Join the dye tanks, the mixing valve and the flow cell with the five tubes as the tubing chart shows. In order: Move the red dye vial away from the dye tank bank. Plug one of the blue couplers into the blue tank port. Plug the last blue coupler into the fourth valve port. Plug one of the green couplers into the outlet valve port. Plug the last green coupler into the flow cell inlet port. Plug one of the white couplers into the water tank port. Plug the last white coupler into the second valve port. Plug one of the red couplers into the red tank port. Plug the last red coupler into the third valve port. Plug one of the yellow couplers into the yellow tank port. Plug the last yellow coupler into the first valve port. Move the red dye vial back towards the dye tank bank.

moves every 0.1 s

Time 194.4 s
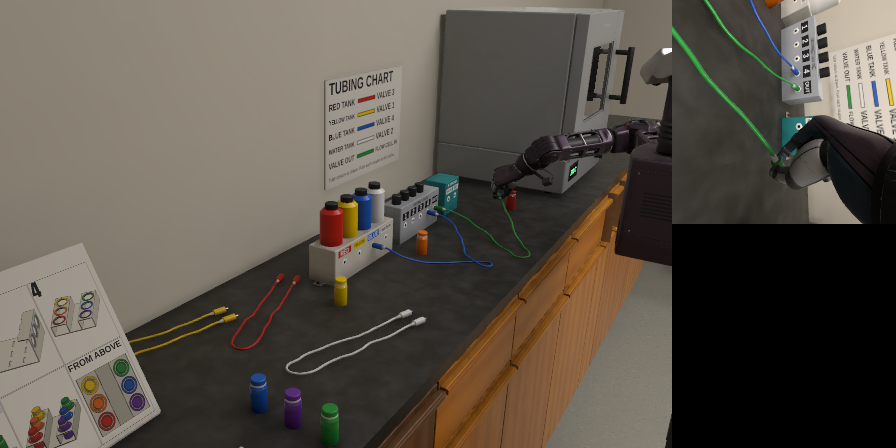C521 R623648697499584554400503494002t513529604i513550606m505537555r491535549l482534544e712600680

hold
hold
hold
R497500500500496499500
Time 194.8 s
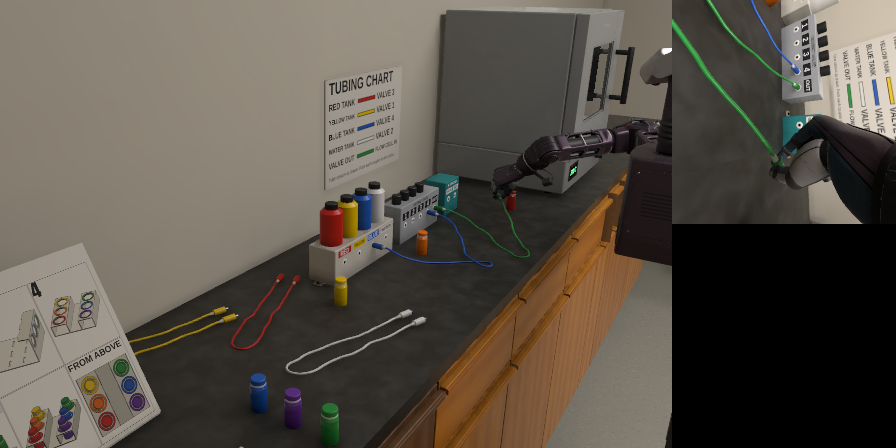C521 R623648698499585553400503494002t513529604i513550606m505537555r491535549l482534544e712601680

R494501503500491498500
R490502505499485497500
R488503506499482497500
R487503507499480497500i502491497r500501499
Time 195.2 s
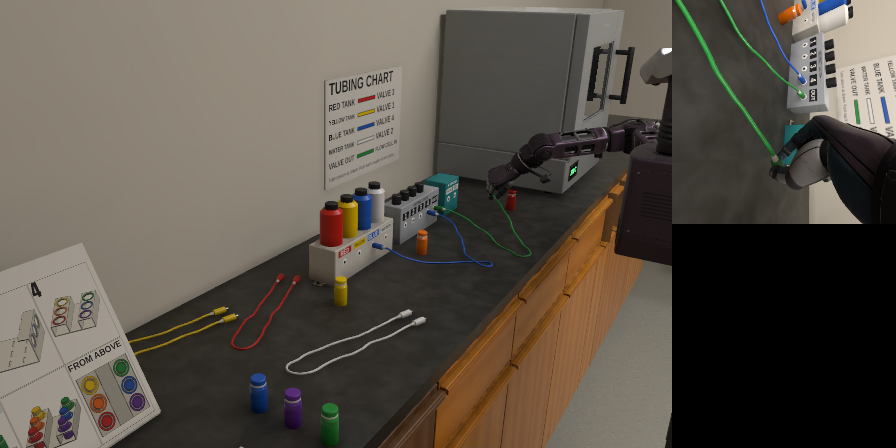C521 R619649700492585551404506474002t513529604i513550606m505537555r491535549l482534544e710600680

R487502507500480497500t501510497i502490497m500501499
R487502507501479497500t501512496i502488496m500501498r500501498l500501499
R488501506502479497500t502513495i502487495
R489501505502479498500t502515495i502486495
